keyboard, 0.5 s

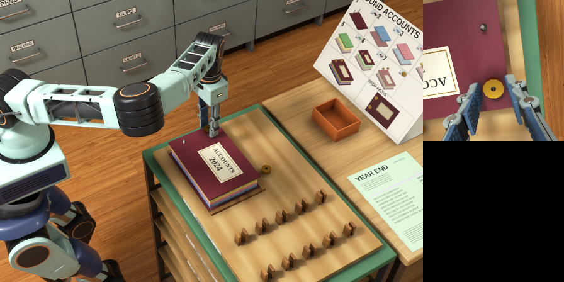R -10 1183 1146, -1 100 -1, -58 0 81, 36. Base. Camera 1285, 0 74 68, 100 0 0

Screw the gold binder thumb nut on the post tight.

> e22 x36
